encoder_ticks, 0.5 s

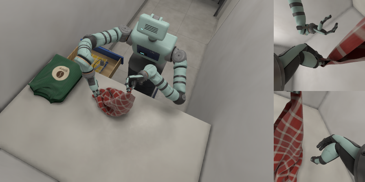R joints 116 50 -56 60 131 -108 40, 642 -126 1106, -16 2 -99, 80 59 -12, 34, tips 13 16 105, 18 62 105, 3 63 105. L joints 84 41 -35 123 21 -80 16, 595 46 1176, 98 22 2, -18 87 -46, 0, tips 13 -35 104, 18 -42 105, 3 -38 105. Torso joints 133. Base. Camera 937 171 1898, -44 -11 -89, -42 90 10
3368,2621,1413,2735,3543,821,2509,34,13,16,105,18,62,105,3,63,105,2999,2515,1650,3451,2284,1134,2232,0,13,-35,104,18,-42,105,3,-38,105,133,0,0,2048

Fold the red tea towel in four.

3332,2700,1406,2920,3426,986,2741,34,13,16,105,18,62,105,3,62,105,3059,2466,1793,3401,2373,973,2310,0,18,-71,81,14,-16,90,5,-26,97,133,0,0,2048
